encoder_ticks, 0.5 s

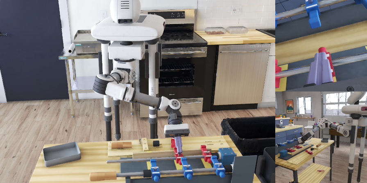R joints 13 102 -104 111 -139 74 102, 773 335 913, 79 17 -59, 19 -98 -2, 0. Torso joints 596. Base. Camera 1898 308 1670, -91 -13 -39, -13 99 -2
2200,3213,865,3308,462,2893,3205,0,596,0,0,2048

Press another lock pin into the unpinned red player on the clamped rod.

2196,3211,851,3303,462,2883,3212,0,594,0,0,2048
